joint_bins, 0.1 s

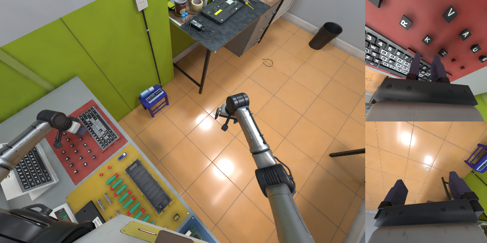R joints 38 14 -42 73 33 -95 33, 565 -139 59, 0 0 -100, 0 100 0, 94. L joints -26 64 5 89 65 -68 -5, 292 615 39, 0 0 -100, 3 100 0, 26. Torso joints 452. Camera 214 15 772, 35 9 -93, 26 -97 0

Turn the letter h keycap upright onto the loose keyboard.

128 128 128 128 128 128 128 255 127 131 126 122 133 132 96 71 128
